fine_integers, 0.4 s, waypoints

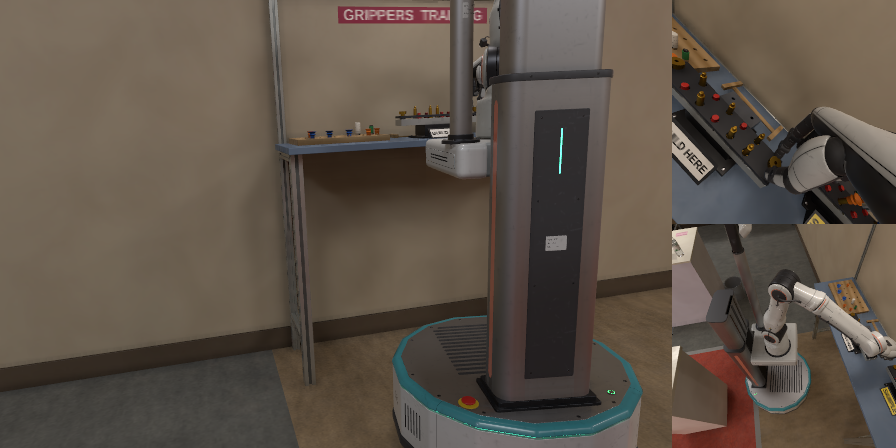R 606 -110 960, 4 -1 -100, 91 42 3, 6, tips 33 44 179, 32 85 181, 8 57 91, -14 54 84, -30 54 77. Base. Camera -1214 513 934, 98 -4 -21, -5 -100 -5
60630,-11008,96022,16755,26139,176,566,3312,4401,17910,3159,8517,18053,772,5676,9120,-1410,5379,8372,-3035,5362,7708,0,0,0

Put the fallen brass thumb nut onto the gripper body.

60227,-11081,95937,20381,23413,87,21,3324,5268,17729,3058,7615,17800,774,5626,9162,-1436,5388,8299,-2999,5354,7732,0,-4,0
